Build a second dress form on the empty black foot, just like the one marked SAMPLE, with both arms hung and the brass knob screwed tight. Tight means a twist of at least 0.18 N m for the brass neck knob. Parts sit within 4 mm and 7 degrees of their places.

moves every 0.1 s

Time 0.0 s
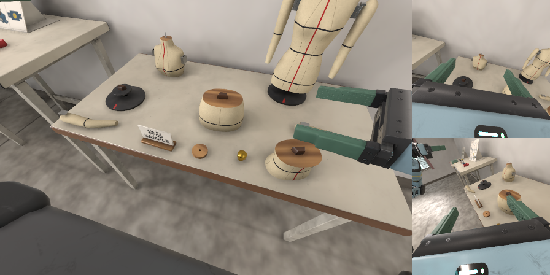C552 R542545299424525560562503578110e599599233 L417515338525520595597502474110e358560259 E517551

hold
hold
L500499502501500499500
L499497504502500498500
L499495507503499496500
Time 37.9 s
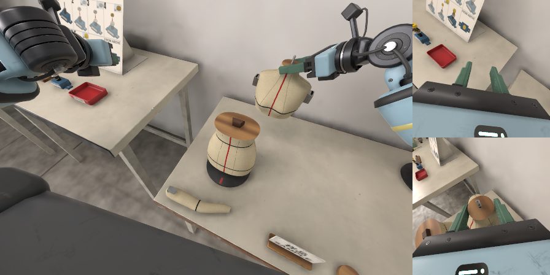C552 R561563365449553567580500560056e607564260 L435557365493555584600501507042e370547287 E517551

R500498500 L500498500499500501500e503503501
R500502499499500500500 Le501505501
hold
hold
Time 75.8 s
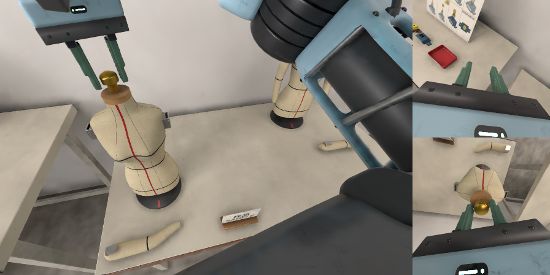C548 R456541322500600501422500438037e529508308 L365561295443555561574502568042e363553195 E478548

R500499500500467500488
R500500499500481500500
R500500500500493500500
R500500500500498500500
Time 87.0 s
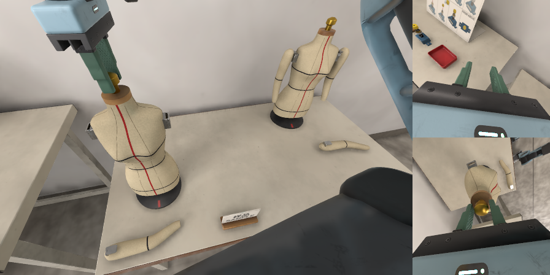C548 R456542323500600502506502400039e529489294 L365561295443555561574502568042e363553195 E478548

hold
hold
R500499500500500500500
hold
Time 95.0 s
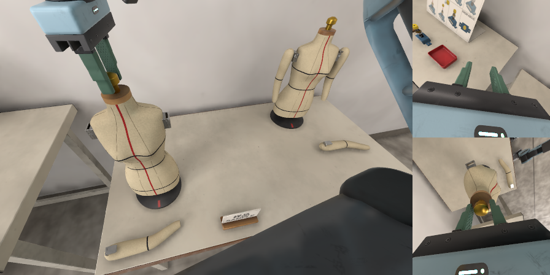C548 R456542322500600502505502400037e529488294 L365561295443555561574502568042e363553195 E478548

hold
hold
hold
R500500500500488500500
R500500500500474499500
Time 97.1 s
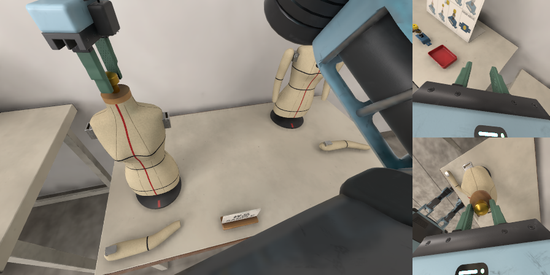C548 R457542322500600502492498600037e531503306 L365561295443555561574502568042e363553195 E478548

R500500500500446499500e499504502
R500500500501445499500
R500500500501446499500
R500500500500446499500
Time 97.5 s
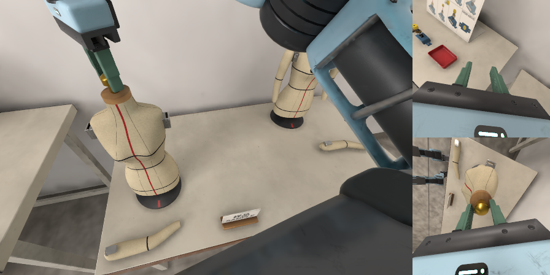C548 R457542322500600502423498564037e530505308 L365561295443555561574502568042e363553195 E478548

R500500501500446499500
R500500500500445499500
R500500500500445499500
R499500500501446499500
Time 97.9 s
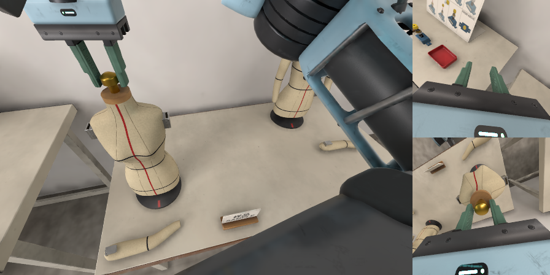C548 R457542322499600501401500488037e530508309 L365561295443555561574502568042e363553195 E478548

R500500500501446499500e499502501
R500500500500448499500
R500500500500456499500
R500501500500466499489
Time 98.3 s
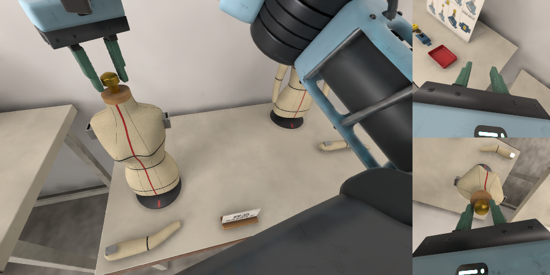C548 R456542323499600501435501424037e529510309 L365561295443555561574502568042e363553195 E478548

R500500500501480499500
hold
R500500500500499500500
hold
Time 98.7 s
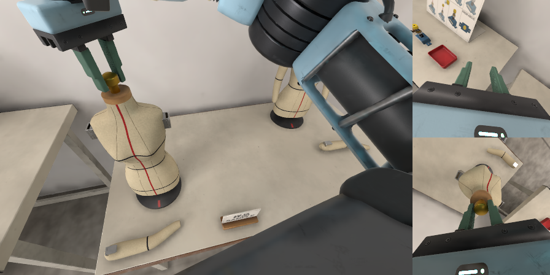C548 R456542323500600502449501414029e529511310 L365561295443555561574502568042e363553195 E478548

hold
hold
hold
R500500500500512500500
R500500500500525500500
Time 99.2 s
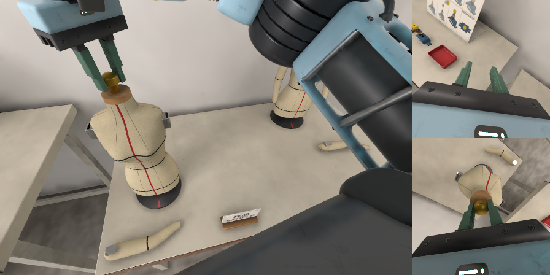C548 R456542322500600502439501421029e529510309 L365561295443555561574502568042e363553195 E478548

R500500500500537501500e503488496
R500500500500546501500
R500500500500550501500
R500500500500552501500e502493497
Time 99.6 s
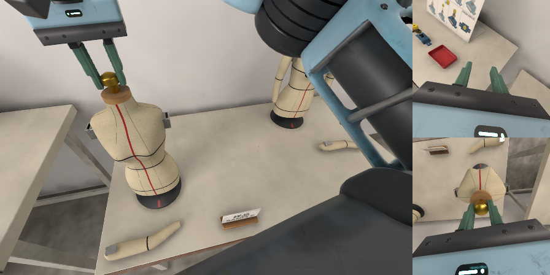C548 R456542322500600502403501476029e530507308 L365561295443555561574502568042e363553195 E478548

R500500500500552502500
R500500500500552502500
R500500500499551501500e501492496
R500500500499551501500
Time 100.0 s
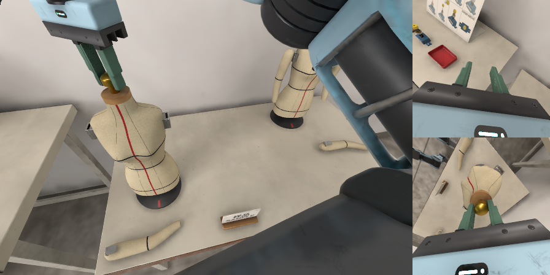C548 R456542322500600501413499550029e530504307 L365561295443555561574502568042e363553195 E478548

R500500500500552501500
R500500500500552501500
R500500500500551501500
R500500500500551501500
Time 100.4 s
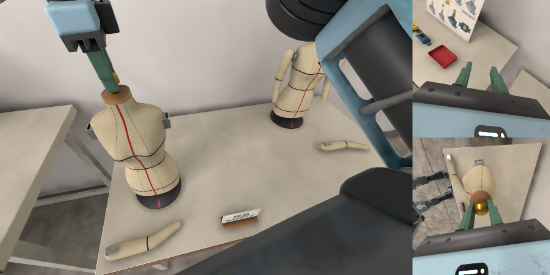C548 R457542322500600501472499596029e530501305 L365561295443555561574502568042e363553195 E478548

R500500500500552501500
R500500500500552501500
R500500500500551501500
R500500500500551500500
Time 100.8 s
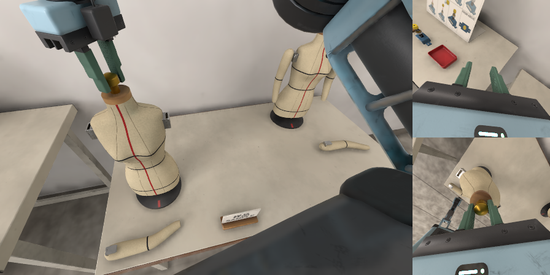C548 R457542322500600501546499589029e531499304 L365561295443555561574502568042e363553195 E478548

R500500500500551500500
R500501500500552501500
R500501500500552501500
R500501501500552501500e499491492
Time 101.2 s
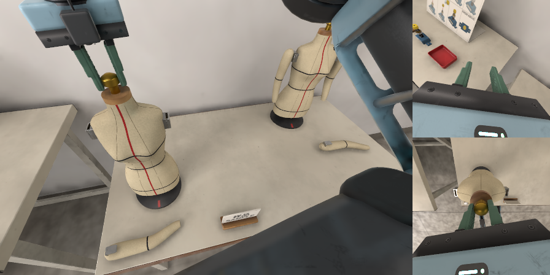C548 R456542322500600501591500541029e530496302 L365561295443555561574502568042e363553195 E478548

R500501501500552501500
R500501500500550501500
R500501500500541500500
R500500501500531500500
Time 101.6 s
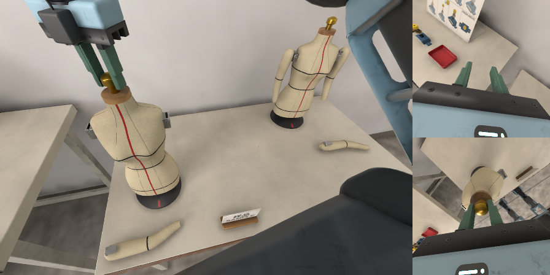C548 R456542322500600502594501467029e530492298 L365561295443555561574502568042e363553195 E478548

R500500501500518500500
hold
hold
R501501500500501500490
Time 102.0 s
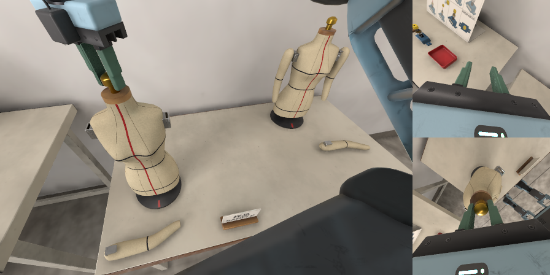C548 R456542322500600502590501457029e530492298 L365561295443555561574502568042e363553195 E478548

R500503500500506500500
R500506501500511500500
R500508501500513500500
R500508501500514500500
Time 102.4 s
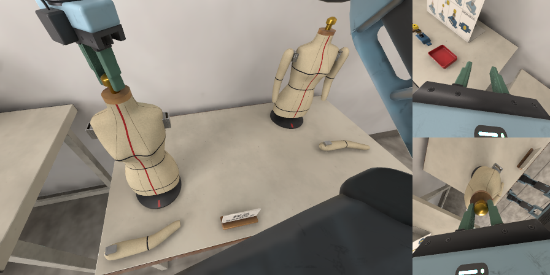C548 R456542323499600502583502444029e530491298 L365561295443555561574502568042e363553195 E478548

R501507501500515500500
R501507501499515500500
R500507501499515500500
R500506501500514499500
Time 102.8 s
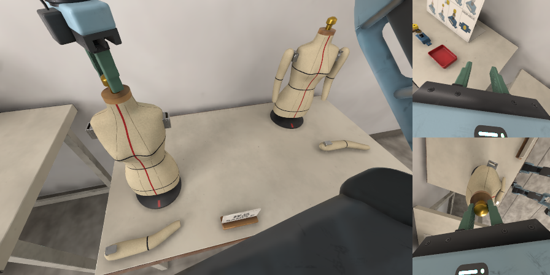C548 R456543323499600501569502427029e530490297 L365561295443555561574502568042e363553195 E478548

R500506500500509499500
hold
hold
hold
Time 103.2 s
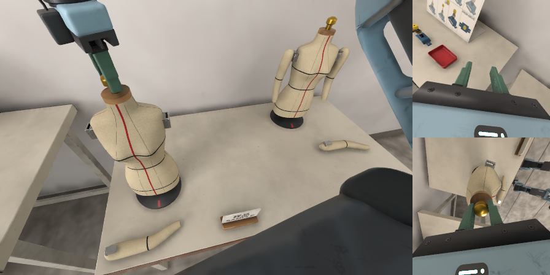C548 R456543323500600502565502424029e529490296 L365561295443555561574502568042e363553195 E478548

R500506500500505500500
R500506500500510500500
R500507500499513500500
R500507500499512499500
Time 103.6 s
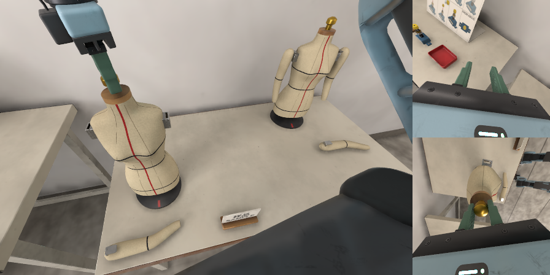C548 R456543323499600502554502416029e529490296 L365561295443555561574502568042e363553195 E478548

R500507500500508499500
hold
hold
R500506500499501500500
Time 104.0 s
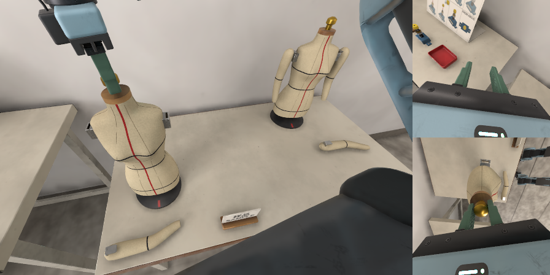C548 R456543323499600502550502414029e529489295 L365561295443555561574502568042e363553195 E478548

R500506500499505500500
R500507500499509499500
R500507500500511499500
R500507500500511500500
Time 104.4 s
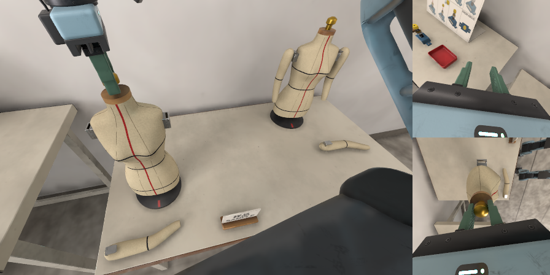C548 R456543323500600502539502408029e529489295 L365561295443555561574502568042e363553195 E478548

hold
hold
R500505500499501499500
hold
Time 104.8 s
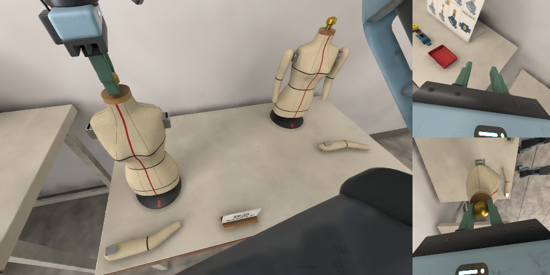C548 R456543323499600502535502406029e529489295 L365561295443555561574502568042e363553195 E478548

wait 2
R500504500
R500502500500501500500
R500502500500505500500
R500502500500510500500
R500502500500512500500
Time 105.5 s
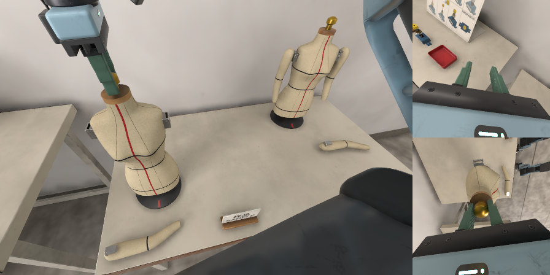C548 R456543322499600502529502404029e529488294 L365561295443555561574502568042e363553195 E478548

R500502500500513500500
R500502500500513500500
R500503500500512500500
R500503501500508500500
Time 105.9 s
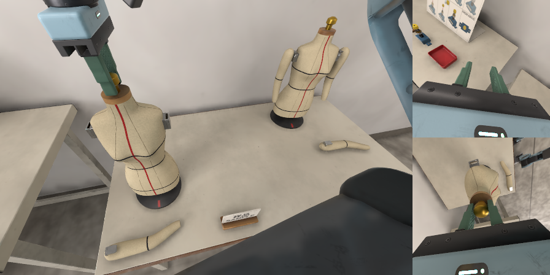C548 R456543322499600502514502401029e529488293 L365561295443555561574502568042e363553195 E478548

hold
hold
R500500500500500500500
Re501503504
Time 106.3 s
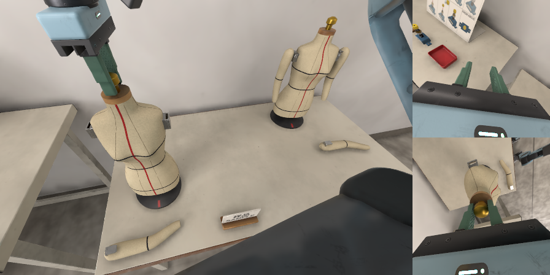C548 R456543322499600502509502400029e529488293 L365561295443555561574502568042e363553195 E478548

R500500500500499500500
R500500500500498500500
R500500500500497500500e500503504
R499500500500497500500
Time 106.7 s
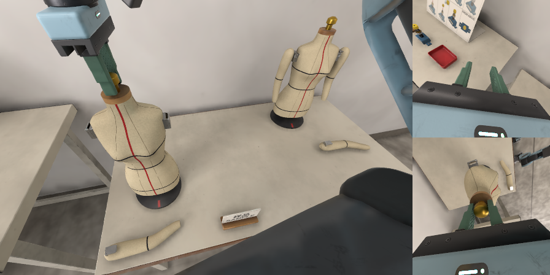C548 R457543322500600502512502401029e529489295 L365561295443555561574502568042e363553195 E478548

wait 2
R500500500
hold
R500500500500499500519
hold
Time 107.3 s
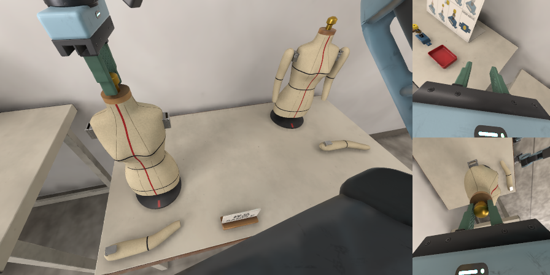C548 R456543322499600502513502401029e529489295 L365561295443555561574502568042e363553195 E478548

hold
hold
R500498500
R500493500
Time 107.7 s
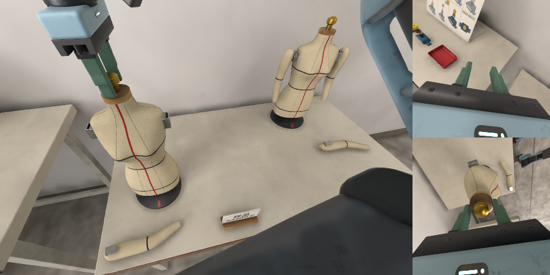C548 R456543322500600502513502401048e529489295 L365561295443555561574502568042e363553195 E478548

R500487500
R500481500
R500480499
R500484499
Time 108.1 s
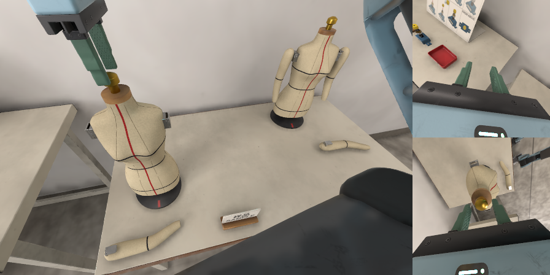C548 R456536322499600502513502401048e528488293 L365561295443555561574502568042e363553195 E478548

R500490500
hold
hold
hold
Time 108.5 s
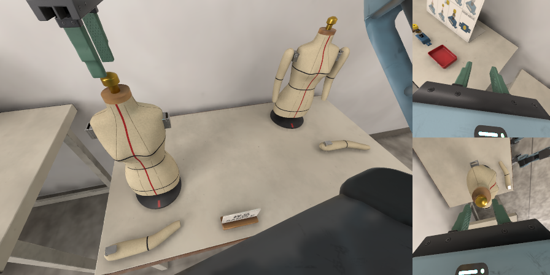C548 R456533322499600502513502401048e528488293 L365561295443555561574502568042e363553195 E478548

Re500502503
Re501508510
R500500500e502512513
Re502513513
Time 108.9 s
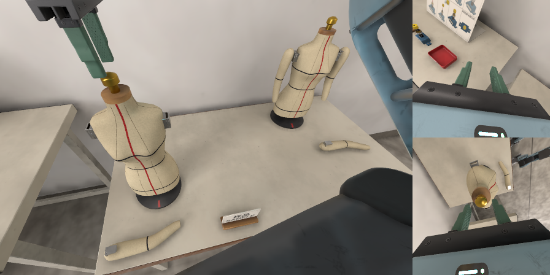C548 R456533322500600502513502401048e528490296 L365561295443555561574502568042e363552195 E478548

Re501514513
Re500515513
Re499515512
Re498515511
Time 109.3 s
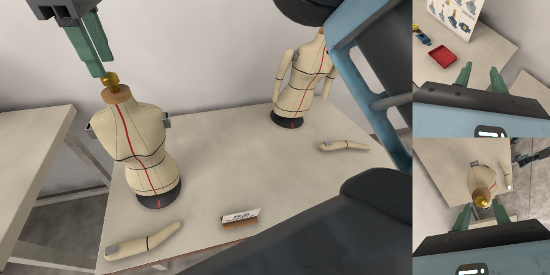C548 R456533322500600502513502401048e529497301 L365560295443555561574502568042e363553195 E478548

Re497516510
R499500500
hold
hold
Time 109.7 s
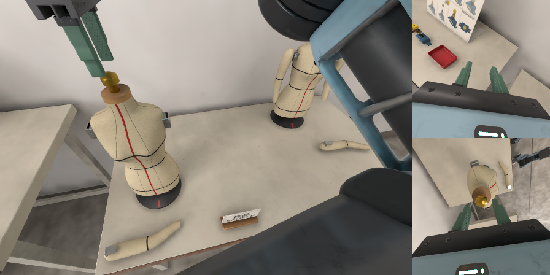C548 R456533322500600502513502401048e528501304 L365560295443555561574502568042e363553195 E478548

hold
hold
R508507506500500499512
R517514512500500497500e514500508
R525521519500500495500
